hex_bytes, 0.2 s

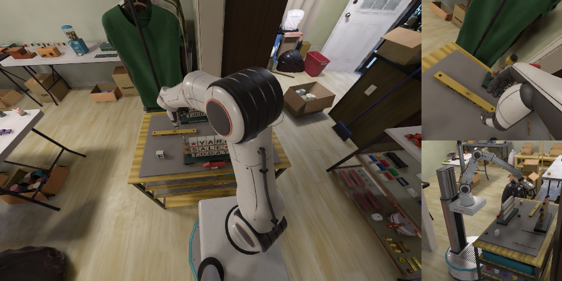R -200 611 601, 0 100 -1, -11 1 99, 51, tips 21 30 177, 33 102 178, 9 102 178, -14 57 94, -31 55 85. Base. Head -6 53. Camera 798, 0 80 60, 100 0 0

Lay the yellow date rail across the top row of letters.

93494B9767FE7E4818A10800800800800800800800800800800800800800800800800800800800800
